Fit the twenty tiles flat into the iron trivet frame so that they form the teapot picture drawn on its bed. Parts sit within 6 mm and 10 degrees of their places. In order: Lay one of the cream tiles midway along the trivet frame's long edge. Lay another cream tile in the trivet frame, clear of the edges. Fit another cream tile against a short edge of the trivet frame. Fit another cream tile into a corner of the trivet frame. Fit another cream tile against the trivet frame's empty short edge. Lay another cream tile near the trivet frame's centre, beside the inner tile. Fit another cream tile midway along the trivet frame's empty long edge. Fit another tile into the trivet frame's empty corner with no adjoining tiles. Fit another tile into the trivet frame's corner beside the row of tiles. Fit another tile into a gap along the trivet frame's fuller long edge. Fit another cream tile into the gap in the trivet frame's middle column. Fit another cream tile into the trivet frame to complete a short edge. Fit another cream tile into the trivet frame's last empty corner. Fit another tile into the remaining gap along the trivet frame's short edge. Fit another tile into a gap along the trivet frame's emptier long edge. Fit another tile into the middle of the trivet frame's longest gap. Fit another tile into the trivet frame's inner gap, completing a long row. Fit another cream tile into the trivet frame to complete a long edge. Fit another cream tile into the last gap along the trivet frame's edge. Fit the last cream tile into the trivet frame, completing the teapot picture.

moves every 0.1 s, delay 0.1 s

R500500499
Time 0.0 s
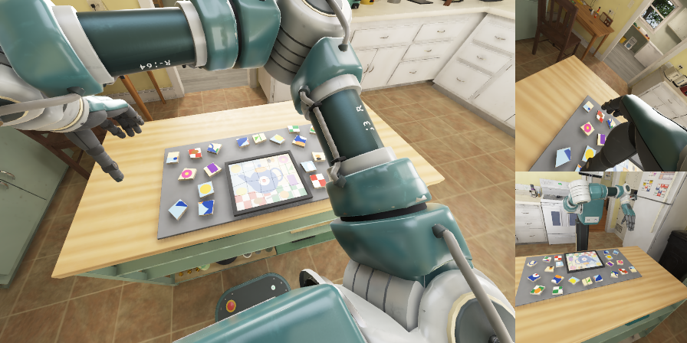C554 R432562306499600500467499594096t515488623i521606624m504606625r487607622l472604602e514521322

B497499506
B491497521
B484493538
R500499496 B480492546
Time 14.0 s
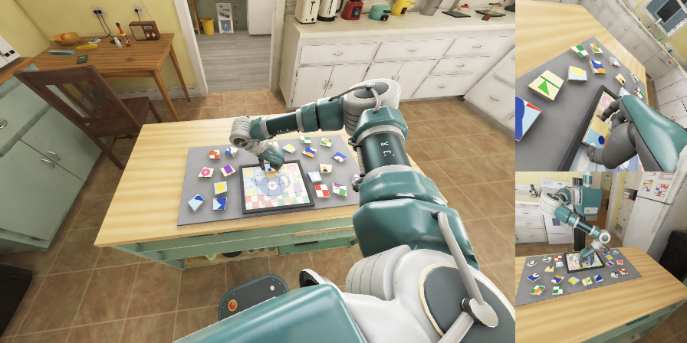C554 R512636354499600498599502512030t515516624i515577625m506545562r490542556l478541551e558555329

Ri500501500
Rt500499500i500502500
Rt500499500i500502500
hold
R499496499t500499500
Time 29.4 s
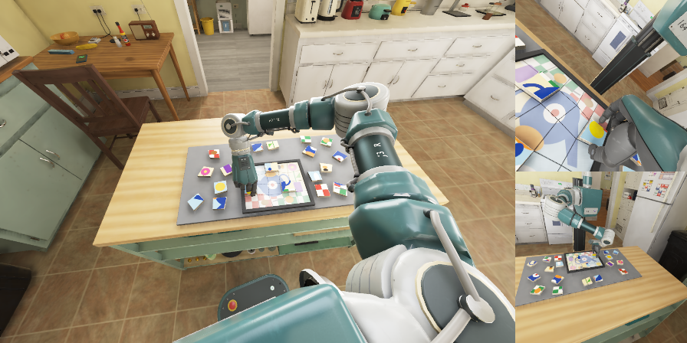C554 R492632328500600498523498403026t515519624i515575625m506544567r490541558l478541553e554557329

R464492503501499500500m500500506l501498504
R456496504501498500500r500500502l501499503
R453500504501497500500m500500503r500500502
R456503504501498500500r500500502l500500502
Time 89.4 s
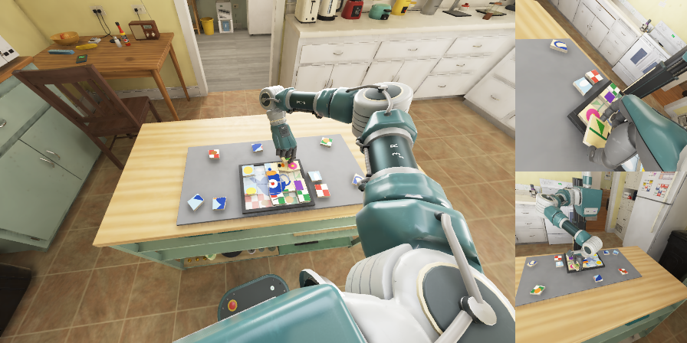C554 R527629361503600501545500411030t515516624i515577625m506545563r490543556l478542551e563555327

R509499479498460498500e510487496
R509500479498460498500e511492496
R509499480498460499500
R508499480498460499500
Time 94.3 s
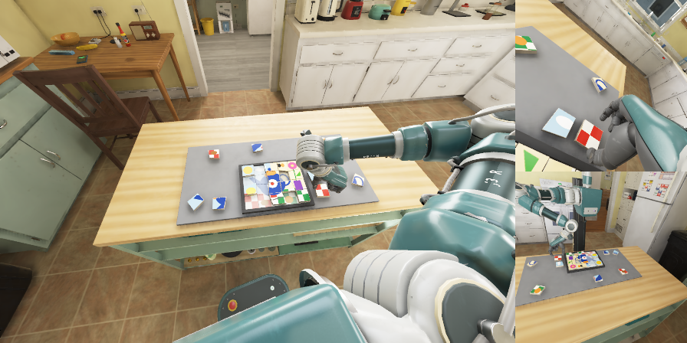C554 R558630328499600501600501506034t515513624i515580625m506544574r490540566l478539560e602550301

R499507499
R499514500
R499517500
R499515499t500503500i500497500
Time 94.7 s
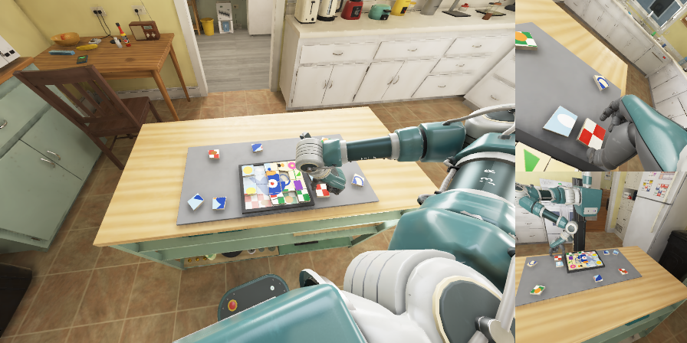C554 R558634328499600500600501506034t515513624i515580625m506544574r490540566l478539560e601550302

R499509498t500508500i500492500e500507501
Rt500502500i500498500
Rt500507499i500494499m500500498r500500498l501501498
Rt501508499i501492499m500500497r500500497
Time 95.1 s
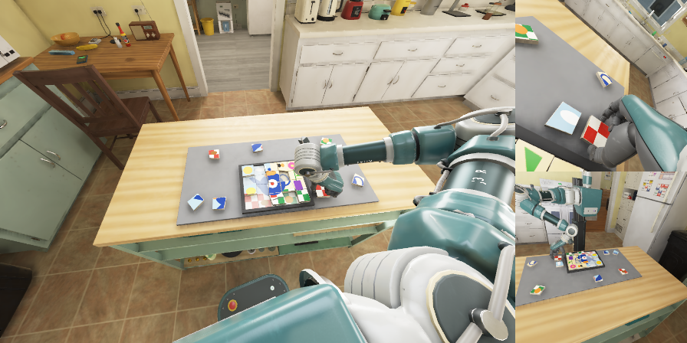C554 R557638328499600500600501506028t515517624i515576625m506544574r490540566l478539560e600553303

Rm500500497l501501497
R499498499t500508499i501492499m500500497r500500497
R499491499t500509499m500500497r500500497l500500498
R497483499i500492499m500500497r500500497l500500498
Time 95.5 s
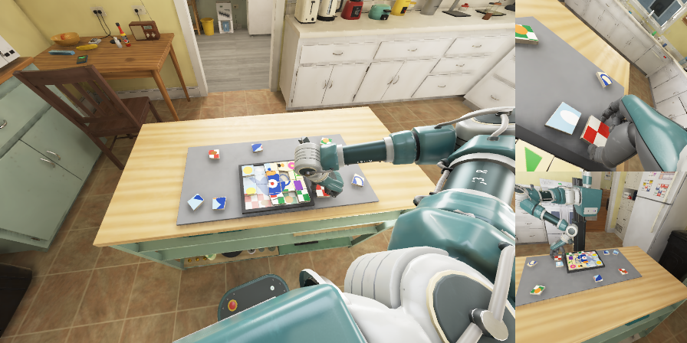C554 R557637328499600501600501506026t515518624i515575625m506544570r490540562l479540557e600553303

R486481497500499500500m500500497r500500497l500500498
R472484494500499501500
R455489492500498502500i501491499m500500497r500501497l500501498
R444494490499498502500
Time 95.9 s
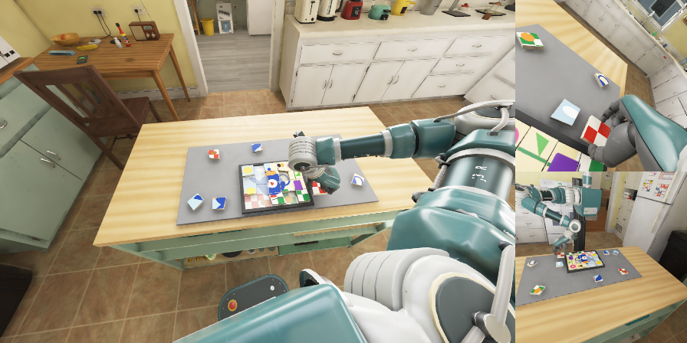C554 R550630327498600501600502507025t515519624i515575625m506544567r490540559l479540554e598551305

R437498488499498502500m500500497l500501498e447497541
R434500487500498503500
R432500486500497503500m500501498r500501499l500501498
R433500486499497503500e437505527
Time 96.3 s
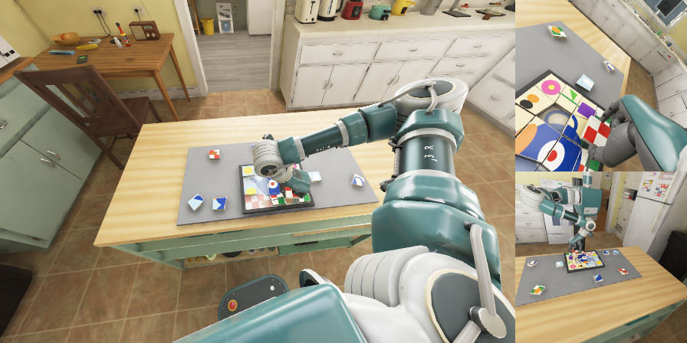C554 R525630322495600500599505511025t515519624i515575625m506544564r490541557l478541552e578550320

R436499487499498503500e436495521
R442500489500498503500r499501499e442492515
R455500491
R468501493500499502500
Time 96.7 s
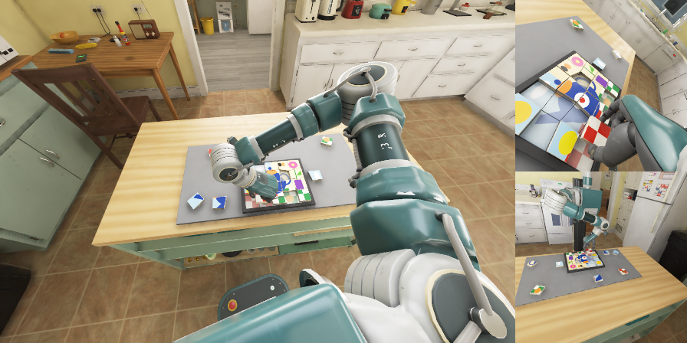C554 R500629318492600499599508514026t515519624i515575625m506545563r490542556l478542551e552549330

R484501496
hold
R500499499
hold
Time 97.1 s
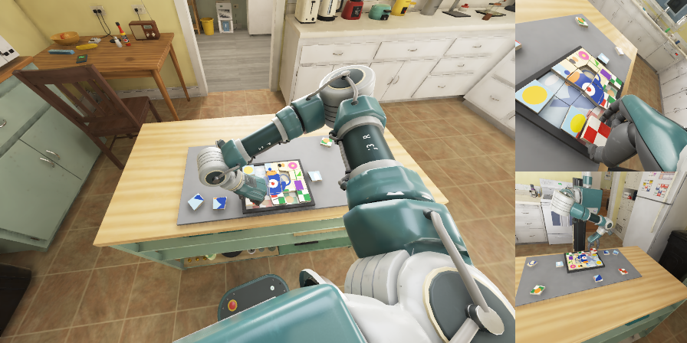C554 R494630317491600499599509514026t515519624i515575625m506545563r490542556l478542551e544550331

R499500499
R500502499
R500504498
R500505498
R500505499
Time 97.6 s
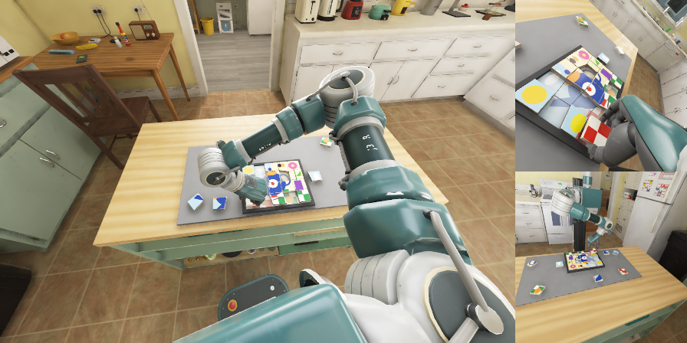C554 R495631317491600499599509514026t515519624i515575625m506545563r490542556l478542551e544551331

R500505499
R499505499
R499505499
R499505499
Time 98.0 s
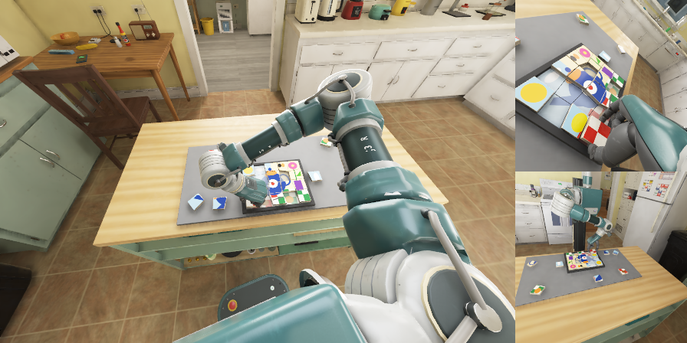C554 R495633317491600499599509514026t515519624i515575625m506545563r490542556l478542551e544552331

R500504498
hold
hold
hold
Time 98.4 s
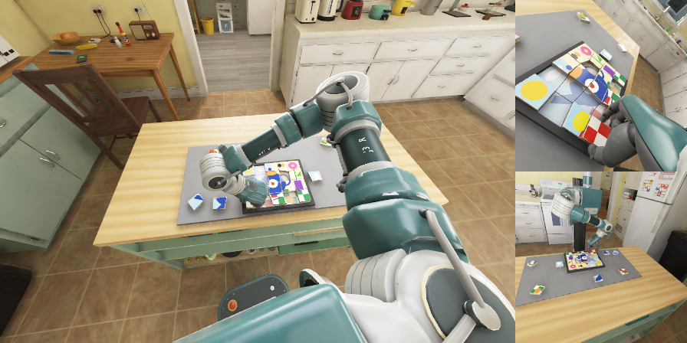C554 R495635316491600499599509514026t515519624i515575625m506545563r490542556l478542551e544553331

Rt500505499i501495499
Rt500501500i500499500
Rt500499500i500501500
Rt500499500i500502500
Rt500498500i500502500
Rt500498500i500502500
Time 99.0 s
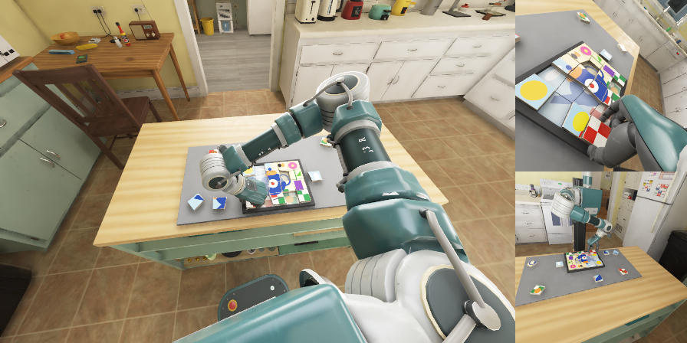C554 R495635316491600499599509514028t515517624i515576625m506545563r490542556l478542551e544553331

Rm500499502r500499502l500499501
Rm500499506r500499504l500498504
R499496499l501497504
R499490499m500500506r500499506l501499505
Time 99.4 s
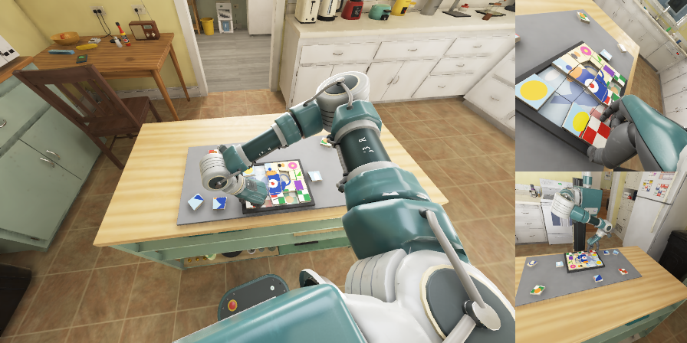C554 R495635316491600499599509514030t515515624i515578625m506544567r490541559l478540553e544553331

R493486499501498500500t500497500i500503500m500500506
R481487499501493500500r500499505l500500503
R464490499501487499500i500502500m500500503r500500502e461488500
R450494500501482497500r500500502l500500502e442482497
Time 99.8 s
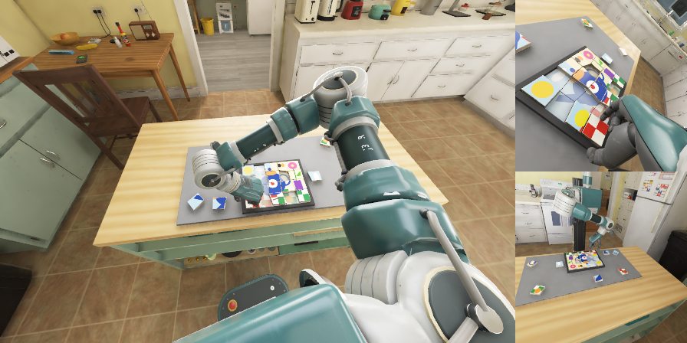C554 R490630317491600499597509520034t515513624i515581625m506544573r490540565l478539558e541551331

R440497500502479497500e436487493
R435499499502477497500l501500501e436496488
R435501499502477497500
R438502499501478498500e449511484
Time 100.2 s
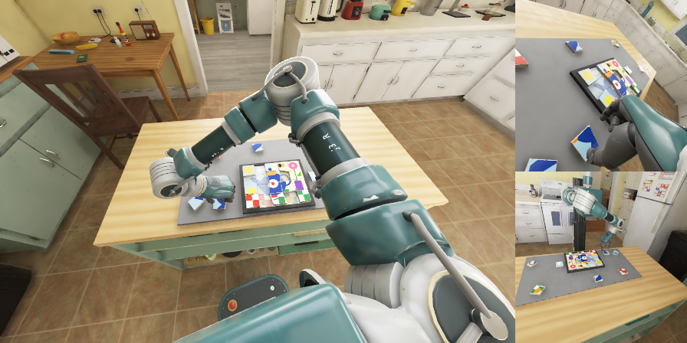C554 R466629317496600499587504549034t515513624i515581625m506544574r490540566l479539559e517546329

R447505499501480498500e463523487
R460508499501485499500
R475508500501490499500
R489504500e497515498
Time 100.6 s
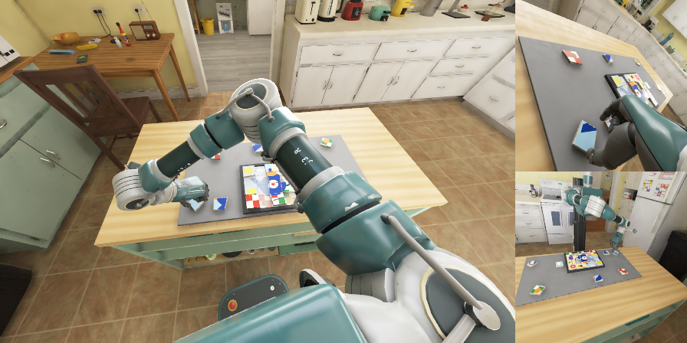C554 R446632317500600500573500569034t515513624i515581625m506544574r490540566l479539559e500553323

Re502513501
hold
hold
hold
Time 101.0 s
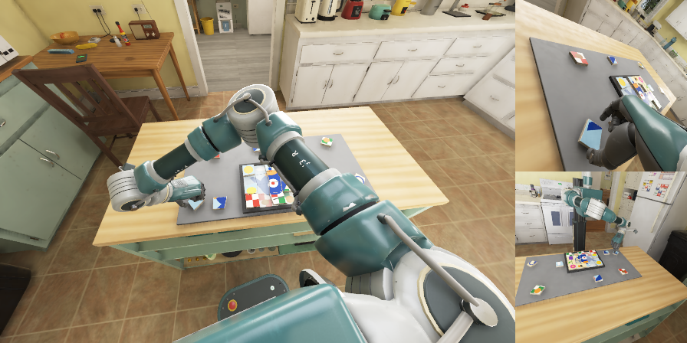C554 R445631317500600500571500570034t515513624i515581625m506544574r490540566l479539559e499555322

R500506499
R501511499e502514500
R501513499e503519500
R501511499e503516500
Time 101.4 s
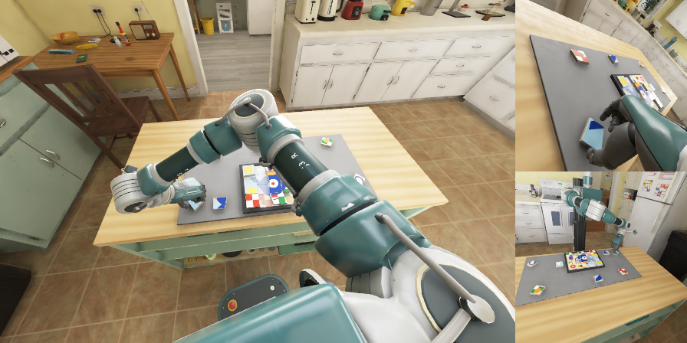C554 R445635317500600500571500570034t515513624i515581625m506544574r490540566l479539559e499558322

R500508499e502509500
Re501504500
hold
Rt500503500i500497500
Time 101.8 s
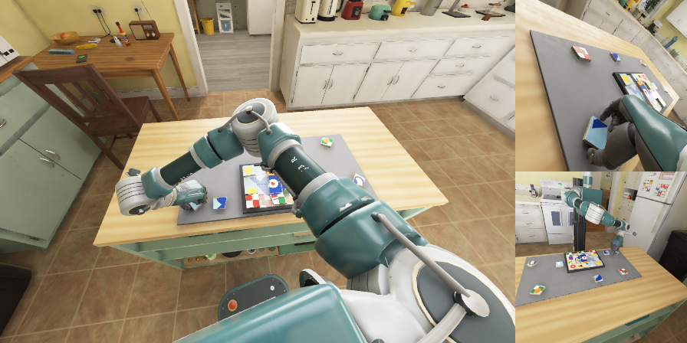C554 R445637317500600500571500570034t515513624i515581625m506544574r490540566l479539559e500562322

Rt500508500i500492500
Rt500502500i500498500
Rt501507499i501494499m500500499r500500498l500500499
R500498498t501508499i501492499m500500497r500500497l500500497
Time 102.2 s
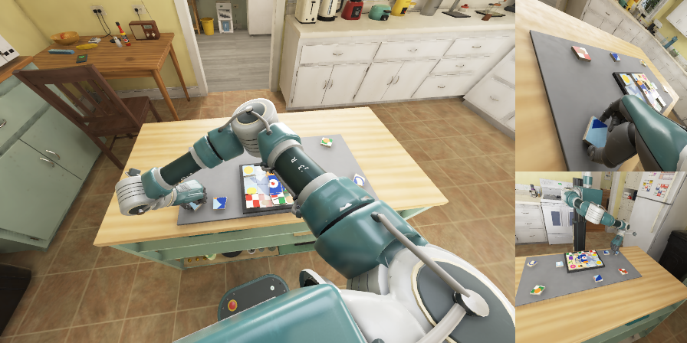C554 R445637317500600500571500570029t515516625i515577625m506544574r490540566l479539559e500562322

R500491499t501509499l501500497e502500501
R501483500500501500500i500491499m500500497r500500497e506497503
R510481504500504501500t500509499m500500497r500500497l501501498e510488506
R521484508500508501500m500500497l500500498e516477509
